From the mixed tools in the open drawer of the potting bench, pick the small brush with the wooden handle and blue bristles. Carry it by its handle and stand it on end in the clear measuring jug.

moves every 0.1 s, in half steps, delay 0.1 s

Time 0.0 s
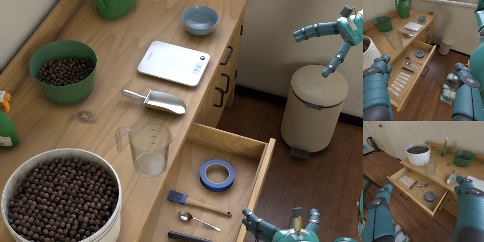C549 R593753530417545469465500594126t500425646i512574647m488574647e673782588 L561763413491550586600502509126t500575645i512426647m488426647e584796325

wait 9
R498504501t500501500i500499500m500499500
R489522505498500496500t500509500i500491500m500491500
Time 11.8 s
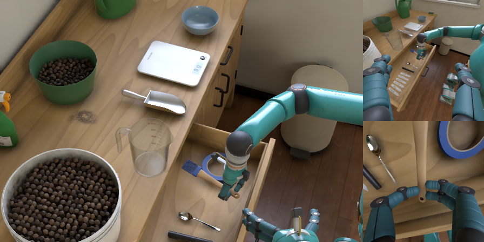C549 R549860495499600500565501576010t500484630i512511630m488510630e597814551 L561763413491550586600502509126t500575645i512426647m488426647e584796325

R502412499501538497500e485412510
R498412501499538498500t500513491e490420507
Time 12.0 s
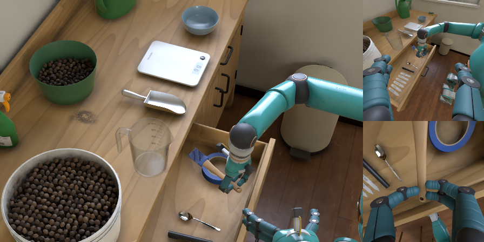C549 R549853495499600501573500569010t500484630i512511630m488510630e596809552 L561763413491550586600502509126t500575645i512426647m488426647e584796325

R498412501499536498500e493422503
R496412500499536498500e496422500
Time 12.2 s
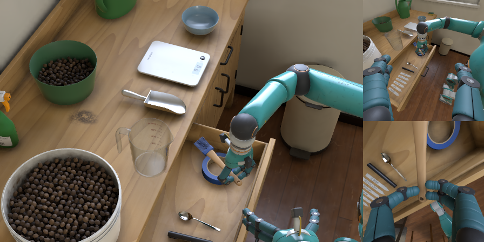C549 R549841495500600500583500555010t500484630i512511630m488511630e595796553 L561763413491550586600502509126t500575645i512426647m488426647e584796325

R494412501496536497500e500420500
R495414503492536497500e502432499
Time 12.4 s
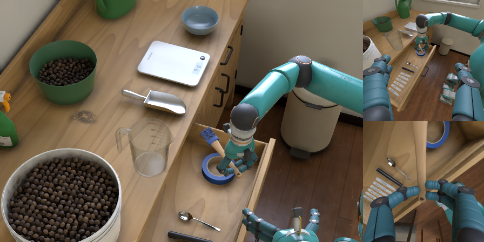C549 R548833495500600500589500546010t500484630i512511630m488511630e595791553 L561763413491550586600502509126t500575645i512426647m488426647e584796325

R495416504488534494500e505454502
R495418504484532494500e505466502
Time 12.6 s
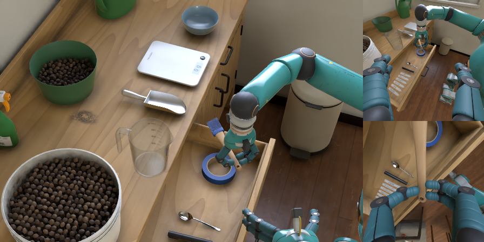C549 R548822495502600495595500531010t500484631i512511630m488511630e595782553 L561763413491550586600502509126t500575645i512426647m488426647e584796325

R495422504482532495500e511472508
R495422503480532496500e511472508
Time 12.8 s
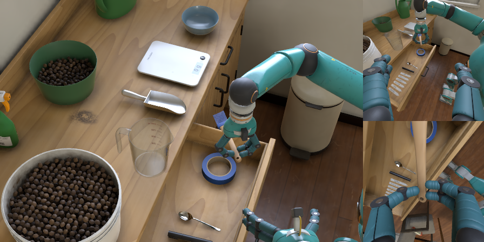C549 R547813495502599488598500519010t500484631i512511630m488511630e596778553 L561763413491550586600502509126t500575645i512426647m488426647e584796325

R493424503479530497500e513472509
R491424504478530500500t500514490e514474511
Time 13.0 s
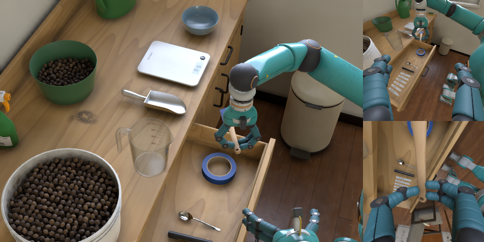C549 R547805496501598480600500507010t500484631i512511630m488511630e598775554 L561763413491550586600502509126t500575645i512426647m488426647e584796325

R487426506478530500500
R485426505478530500500
